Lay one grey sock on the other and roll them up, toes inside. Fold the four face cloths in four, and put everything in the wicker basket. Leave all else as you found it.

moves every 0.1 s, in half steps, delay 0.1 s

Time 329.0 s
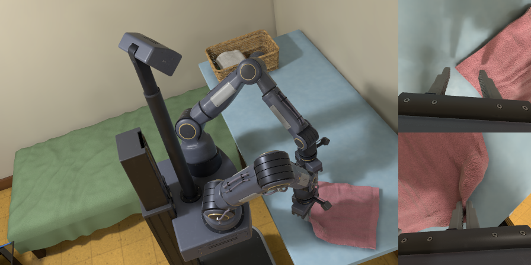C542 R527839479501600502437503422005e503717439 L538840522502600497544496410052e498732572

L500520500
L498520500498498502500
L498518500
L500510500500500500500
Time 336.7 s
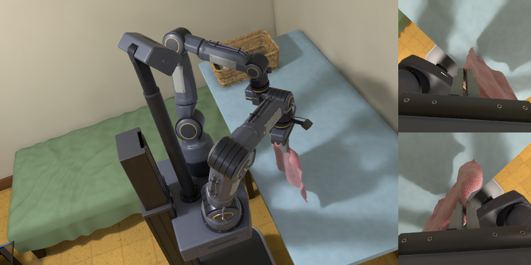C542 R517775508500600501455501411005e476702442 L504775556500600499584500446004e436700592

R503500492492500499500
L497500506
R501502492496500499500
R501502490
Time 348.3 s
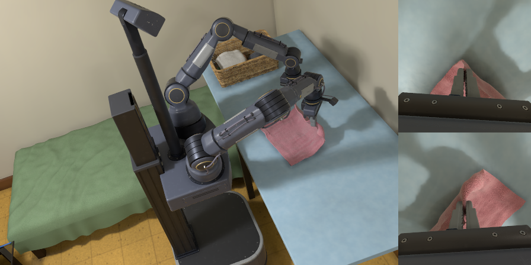C542 R554824582500600500455500411005e511734522 L542824627500600500584500446003e475728647

L500502502
hold
hold
R504506499500502500500 L504504501
R512514502500504500500 L512512502
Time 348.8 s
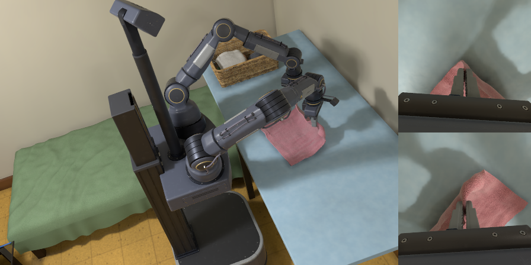C542 R555825582500600500455500411005e511736523 L543825627500600500584500446003e476729647

R519526506498506500500 L519520506e521530505
R525532507498506500500 L521526507
R525534507500506500500 L521528507
R523534505500508498500 L519528504
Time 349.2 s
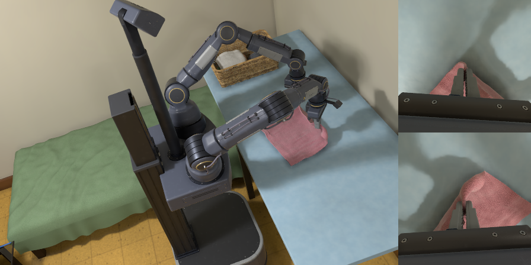C542 R559830583499600499451499413005e514740526 L547829628500600500584500446003e479734647

R523536505500510498500 L517528504500502500500
R521536507500510500500 L515528504
R517530504500510500500 L508522503
R510522503500508498500 L504514501
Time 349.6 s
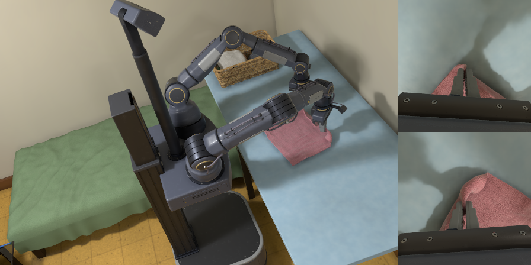C542 R564838584499600500446499416005e517747530 L551835629500600500583500445003e483740646

L502506502
hold
hold
hold
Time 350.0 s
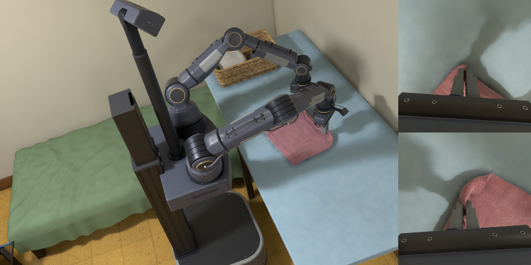C542 R566841585500600500443500418005e518749532 L552838629500600500583500445003e484742646

R498500498500502500540
R498500498500502500540
R498498500500500500540
R498498500500500500540
R498498500500500500540
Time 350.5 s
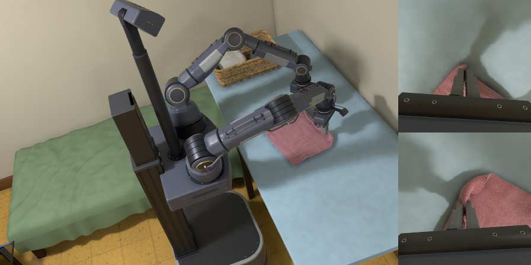C542 R566841585500600500443500418005e518749532 L552837629500600500583500445003e484742646

R498498498500500500536
R498498500 L498498498
hold
hold
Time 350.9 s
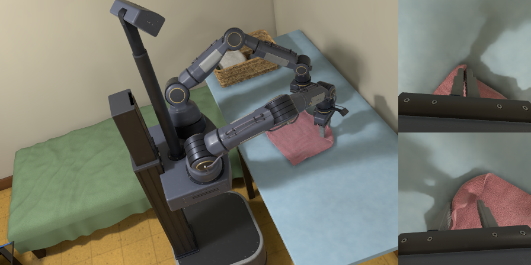C542 R566841585500600500443500418051e518749532 L552837629500600500583500445003e484742646

hold
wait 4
R502486498500506500500
R506474497500510500500
R510460497502516500500
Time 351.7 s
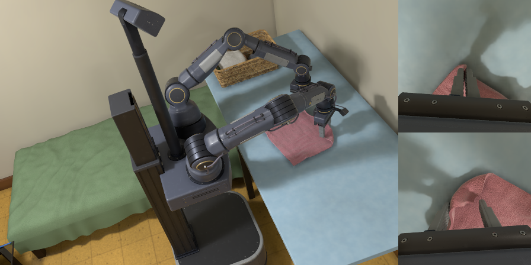C542 R566840585500600500441500419052e518749532 L552837629500600500583500445003e484742646

R512454496502522500500e496490497
R513458494500530500500e498494500
R513470492500534500500
R511478492500534500500
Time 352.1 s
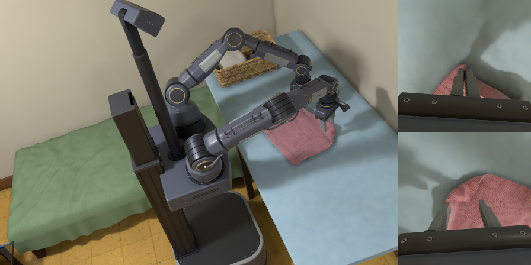C542 R569832584500600500429500430052e517746531 L552837629500600500583500445003e484742646

R511484492500536500500
R511486492500536500500
R509488491500536500500
R509490491500536500500
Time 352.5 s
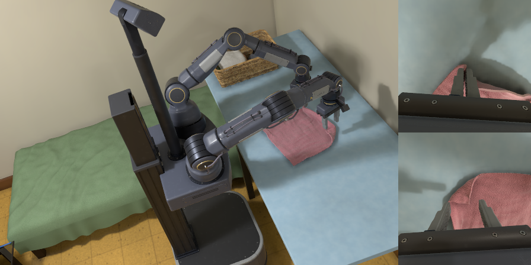C542 R572828582500600501413500451052e516745532 L552837629500600500583500445003e484742646

R509492491500536500500
R509496489500536500500
R509496491500536500500
R509498491500536500500
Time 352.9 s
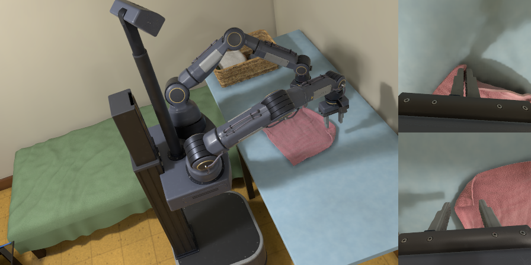C542 R574827580499600501403500476052e516744532 L552837629500600500583500445003e484741646

R509500491500536502500
R509500489500536502500e506516501
R509502489498536502500e506518501
R508504487500536502500
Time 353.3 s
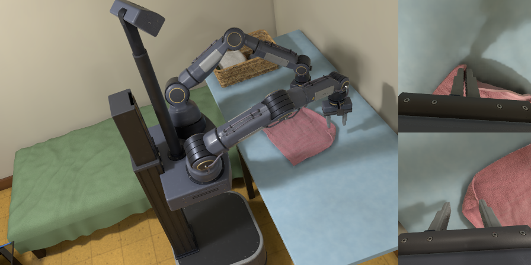C542 R577827578498600501400498506052e517746533 L552838629500600500583500445003e484742646

R509504489500534502500
R509504489500532502500
R507504491500528502500
R505504491500520500500
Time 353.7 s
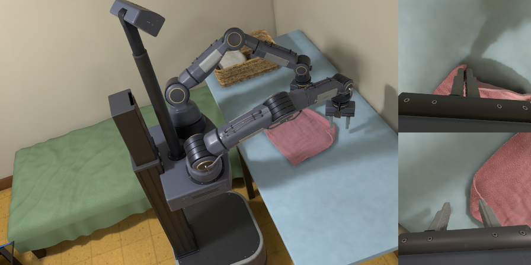C542 R579828576497600501404497528052e517747533 L552837629500600500583500445003e484742646

R501504496500514500500
R500502498500508500500
hold
hold
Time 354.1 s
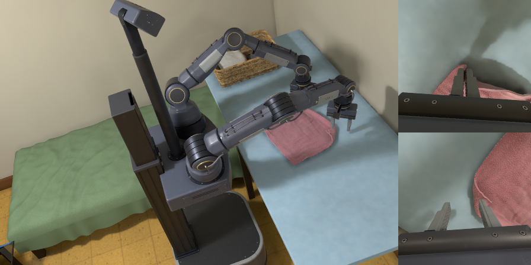C542 R580829575497600502408496539052e518748533 L552837629500600500583500445003e484742646

R487498508497500496518
R476498517497500490500
R467500528494498485500
R464504533491498481500
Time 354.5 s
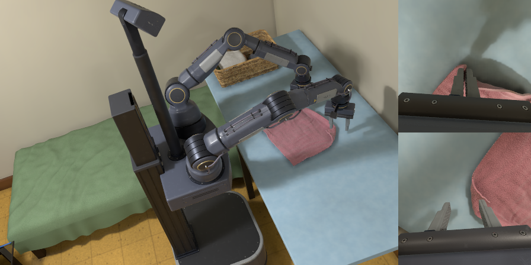C542 R578829577500600500408500539054e516745534 L552837629500600500583500445003e484742646

R466508531491498481500
R475510521491498481500
R485514512494498483500
R491520505494498489500
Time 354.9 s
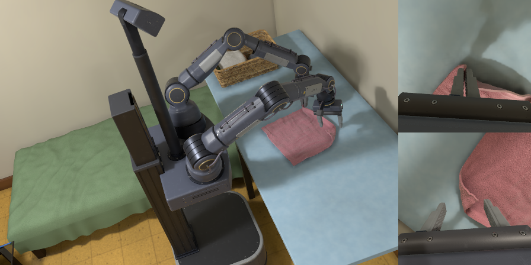C542 R571831583514599494409515538070e511737538 L552837629500600500583500445003e484742646

R498530500497500494500
R498540500
R498538498e515526504
R498528498
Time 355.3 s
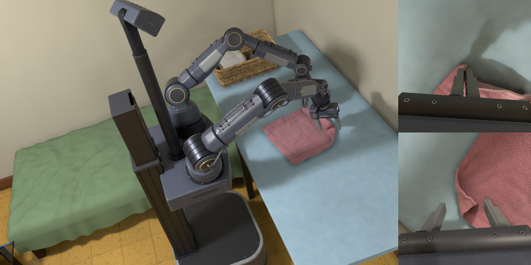C542 R571838584519598492409521537070e511738542 L552837629500600500583500445003e484742646

R498516498
R498504500
hold
hold
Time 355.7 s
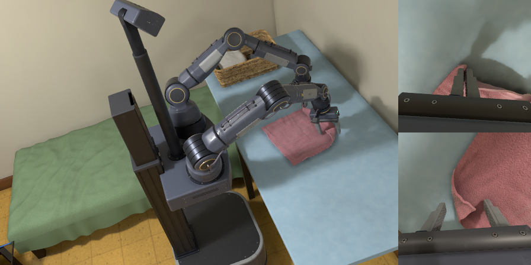C542 R571842583519598492409521537070e513741542 L552837629500600500583500445003e484742646

R504498497
R508498497
R513498494
R517498494
R517498492
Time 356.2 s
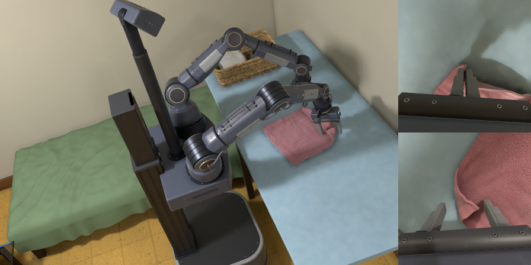C542 R572842583519598492409521537070e513742541 L552837629500600500583500445003e484742646

R517496492
R517492492
R517490492502500502500
R515490492503500506500
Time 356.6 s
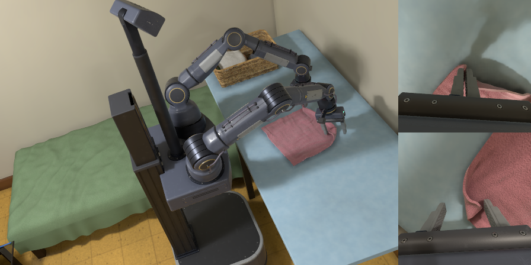C542 R577841581519598492409521537070e514744541 L552837629500600500583500445003e484742646

R515492492503500508500
R515496494504500512500
R515500494506500513500
R511502494506500511500
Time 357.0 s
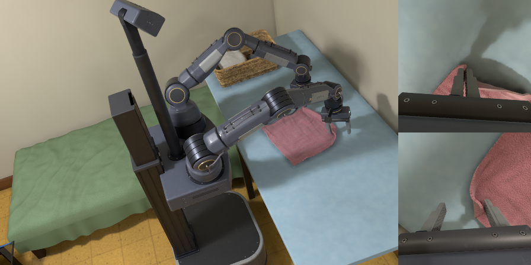C542 R580840580513599494408514537070e517748539 L552837629500600500583500445003e484742646

R507502493503500508500
R502500498503500504500
hold
hold
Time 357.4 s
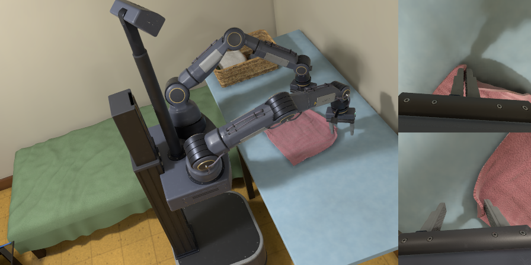C542 R583840579507600497408507537070e518753538 L552837629500600500583500445003e484742646

R496498501500500500493
R494498501
R494498501
R494498501
R494500503
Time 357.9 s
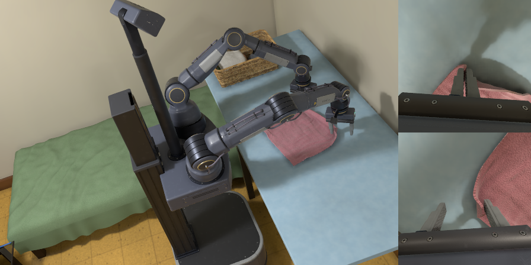C542 R582840579506600498408507537070e518752538 L552837629500600500583500445003e484742646

R494500503500500500493
R494500501
R494498501500500500493
hold
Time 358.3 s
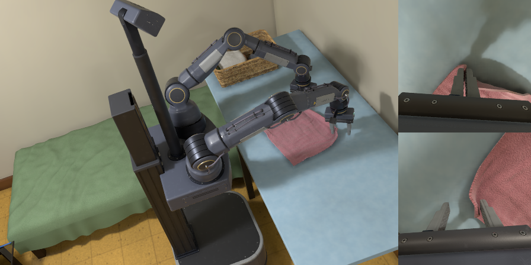C542 R581841579506600498408507538056e518752538 L552837629500600500583500445003e484742646

R496498501500500498493
hold
R498498500500500500493
hold
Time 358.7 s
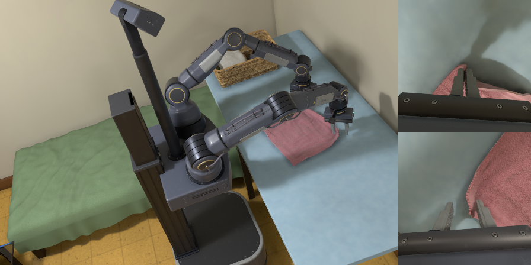C542 R581841580507600497408508538042e518751538 L552837629500600500583500445003e484742646

R498498500500500500493
hold
R498498498500500500493
hold
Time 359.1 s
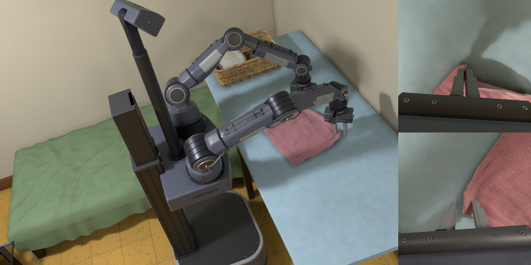C542 R581841580507600497408507538028e518751538 L552837629500600500583500445003e484742646

R498500500500500500493
hold
R498498500500500500495
hold
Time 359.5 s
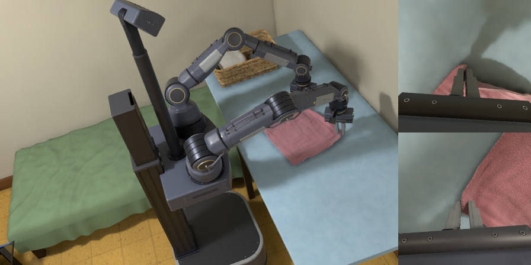C542 R581841580506600497408507538014e518752539 L552837629500600500583500445003e484742646

R498498498500500500497
hold
hold
R498498500
R498498500500500500497
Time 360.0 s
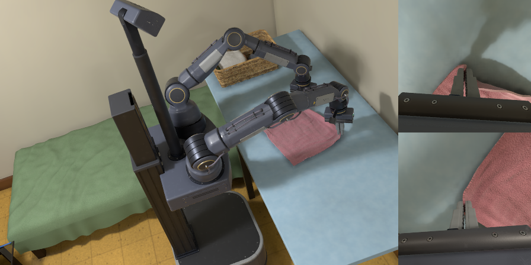C542 R581841580506600497408507538003e518752539 L552837629500600500583500445003e484742646

hold
R496496499500498500500
R491490495500494500504 L496494499500498500500
R487484492500492500500 L493488495500494500500
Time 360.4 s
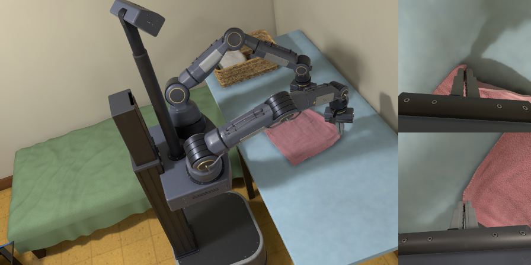C542 R581841580506600497407507537003e518751539 L552837629500600500583500445003e484742646

R478474485500486502500 L489480491500492500500
R469466480501480504500 L487474492500492500500
R465462476503476506500 L482470488500490500500
R461460477503472508500e488470457 L478470487500488500500
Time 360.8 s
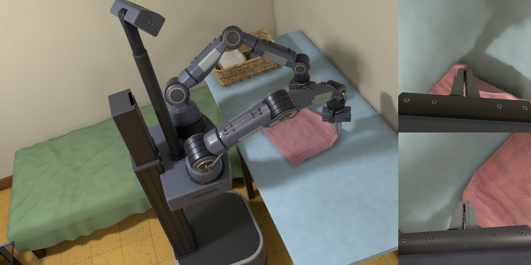C542 R577836577506600498404506528003e516745534 L550834628500600500586500449003e483738646

R459462477501470508500e489474459 L478470487500486500500
R459468477501470506500 L476472487500486500500
R459472481500470502500 L472476486498492498500
R461476481500468498500 L470478484
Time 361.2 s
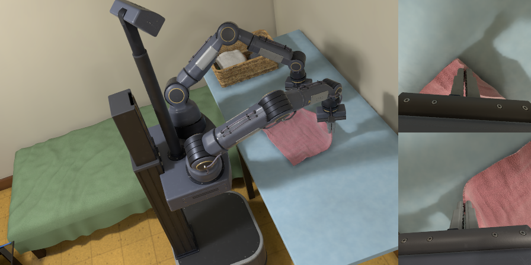C542 R569828572501600500400501507003e513738525 L546828625500600500590500457003e479732645

R462476485499466496500 L466478484498500498500
R464480485500466498500 L464478485499500496500
R464480485502466498500 L460480485
R462484485501466496500 L460484485497500496500
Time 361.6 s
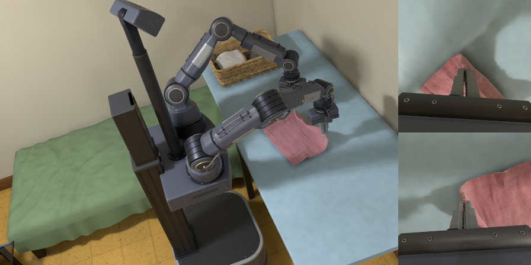C542 R561824568503600501402503482003e508731519 L539824622502600499591497458003e473725645

R462488485499466496500 L459488483
R464494487499468496500 L460492485497498496500
R464498487503468496500e481488466 L462498485497498494500
R464502485505468493500e481490460 L464502485497500492500
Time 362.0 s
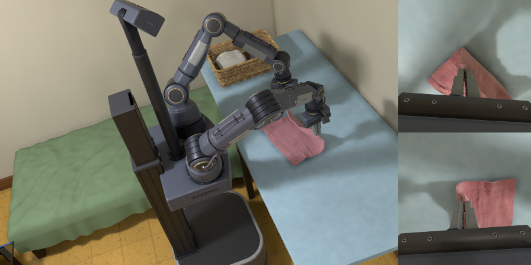C542 R553821565505600502409506458003e503725513 L531821618505600497591495459003e467719645

R464506485507468493500 L464506485495500491500
R464510485507466493500 L464510485495500491500
R462514485507466491500 L464516485495500491500
R464518485507468491500 L464516485497500490500
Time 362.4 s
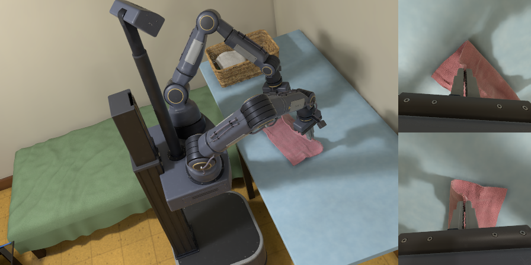C542 R546823562509599509422512438003e498723505 L523823615511599494590488459003e462715646

R464518485507470493500 L462518487496500488500
R461520483507468493500 L462520485494500489500e488490500
R459524483511468491500 L459526483494500487500e491492493
R459530483513472490500 L459530483494500485500e495490478
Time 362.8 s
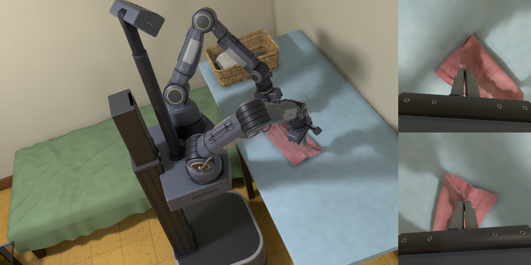C542 R538827558512598516440520423003e494721499 L515827612519598491589479459003e459712645

R459538483515472492500 L459536483492500485500e502490457
R462542485515472492500 L462542485492500485500e511492430
R470542488515476492500 L470542488494500485500
R479536493513480494500 L479536491494500487500
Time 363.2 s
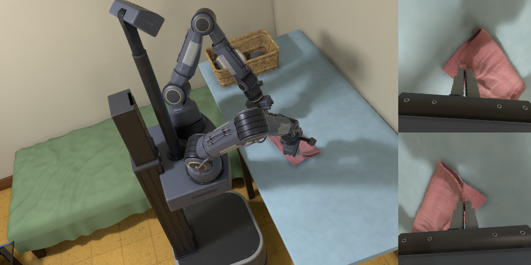C542 R530835555514595529459532415003e492724491 L507835608529595486586468461003e459710636

R489528495509486495500 L487528494495500491500e522512418
R492522499506490497500 L494520499497500492500e518514435
L496510501e511510462
R498502500502498500500 Le505504489
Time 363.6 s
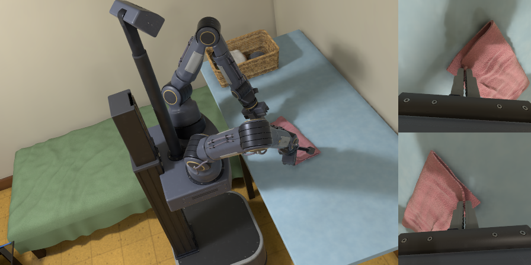C542 R527842554513592538470540413003e494730486 L504841607536592483583460462003e463712618

hold
hold
R498498500500500498517 L498500500500500498517
hold
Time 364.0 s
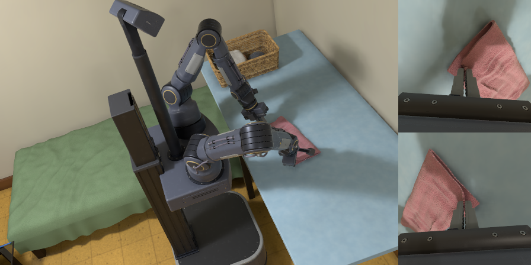C542 R527842554513591539471541414003e494731485 L504842607537591483583460462003e463712617

L498500502500500500500
hold
hold
hold
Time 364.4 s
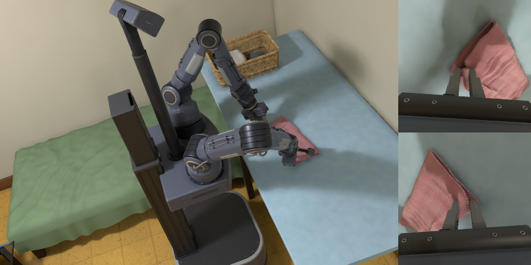C542 R527842554514591539471541414020e494730485 L504842607537591483583459462020e463712616

hold
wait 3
R494490499494500503500 L492492501501500504500
R492482497488500504500 L488482504503500510500
R491470495483500506500 L487470508508500517500
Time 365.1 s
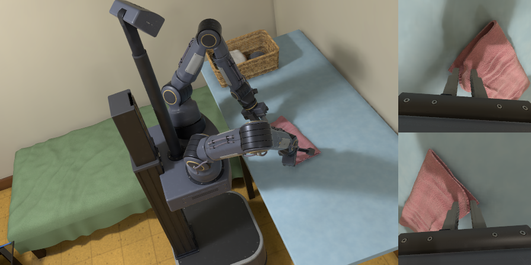C542 R527842553513592537471540413020e494729485 L504842607536592483584460462020e463712618

R492464489479500509500 L487464510511500521500
R500454482477500509500 L493454509511504521500
R509448477475502509500 L499452504511510521500
R526446468477502507500e489486506 L508452497511516521500
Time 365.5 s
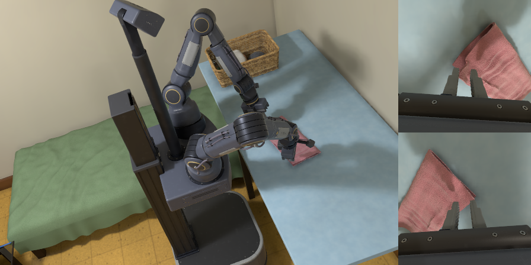C542 R526834551508597524469525408020e490723489 L502834608523597490588475459020e457710640

R541448460481502507500 L517454490511520519500
R544450452483502506500 L526460484510522517500
R537450447483502506500 L530462482510522517500
R521452447486498504500 L532468480508526511500
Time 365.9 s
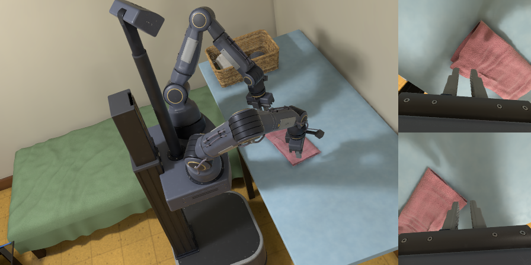C542 R533823543503600509467509406020e488721490 L506824607508600495583490446020e457712646

R509454446492492501500 L531472476503532506500
R503454445496490501500 L532476470502534502500
R500456441498488500500 L537478463502534502500
R500458437498488500500 L538480455502534502500e536526483
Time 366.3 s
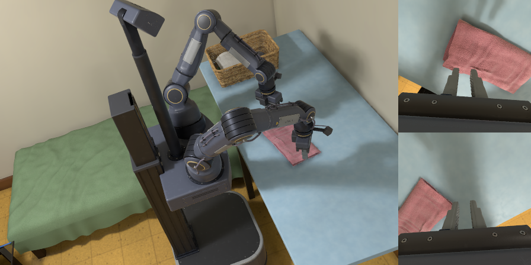C542 R537813531500600502470502404020e481717488 L513818602502600498570497429020e463715644

R500460436498488500500 L540484450502534502500
R498464438498490500500 L538486451500532500500
R497470446498492500500 L532490455500528500500
R497476458498494500500 L526494466502520500500
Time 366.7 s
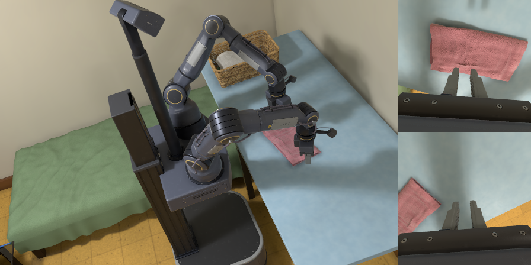C542 R537805517500600501479501402020e473713486 L522815591500600499550499414020e470720639

R496484470498496500500 L517496474500514500500
R498490484 L508498487500508500500
R497496496498498500500
L498500502500500498500
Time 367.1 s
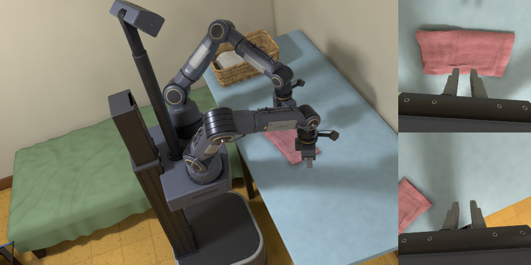C542 R537802510500600500482500402020e469712486 L526814585499600500540500408020e474723635

hold
L496498503
L498500502500500500540
L498510502500500500540
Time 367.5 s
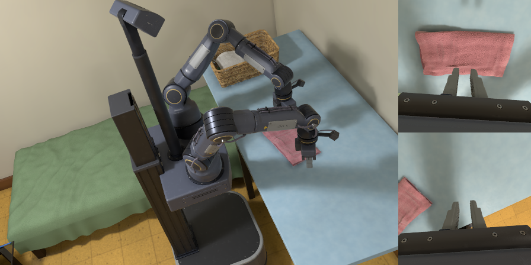C542 R537802510500600500483500402020e469712486 L526814585500600500540500408020e474723635

L498522502500498500540
L499538504500498500540
L499550504500498500540
L499554504500498500530
